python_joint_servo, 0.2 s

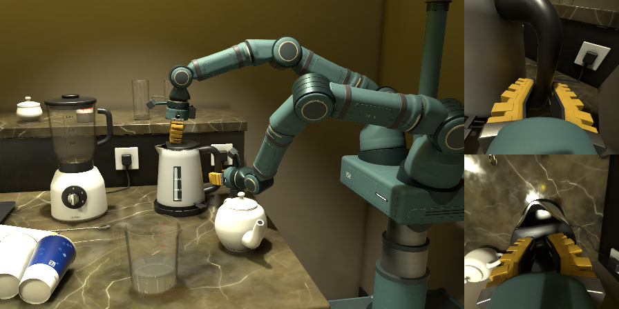R joints -5 56 -12 52 -11 66 2, 733 -220 236, 11 0 -99, -1 -100 0, 17. L joints -8 76 13 94 134 47 -12, 593 -218 103, 48 -86 -17, -87 -49 1, 21. Torso joints 186. Camera 810 1168 533, -18 -95 -25, -98 18 1
right.servo_j([-0.085, 0.979, -0.211, 0.916, -0.191, 1.145, 0.034])
right.gripper.move(0.017)
left.servo_j([-0.147, 1.324, 0.225, 1.641, 2.344, 0.813, -0.207])
left.gripper.move(0.021)
torso.move(0.186)

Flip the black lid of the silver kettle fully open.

right.servo_j([-0.082, 0.986, -0.210, 0.910, -0.189, 1.149, 0.032])
right.gripper.move(0.001)
left.servo_j([-0.149, 1.326, 0.223, 1.633, 2.346, 0.812, -0.213])
left.gripper.move(0.013)
